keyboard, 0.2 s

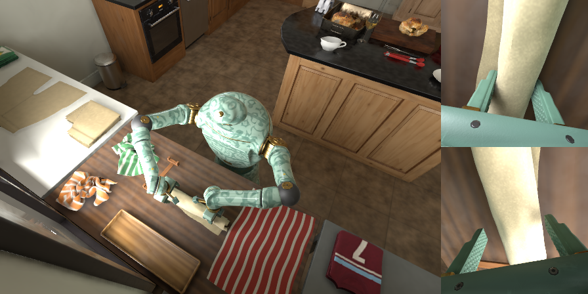R -219 1065 477, 15 95 26, -47 30 -83, 82. L -14 1090 367, -2 100 -5, 51 5 86, 47. Base. Camera 1920, 1 81 58, 100 -2 0

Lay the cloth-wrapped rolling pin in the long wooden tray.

R> a1 f1 s1 k7 j3 L> a1 s2 i7 l4 x10
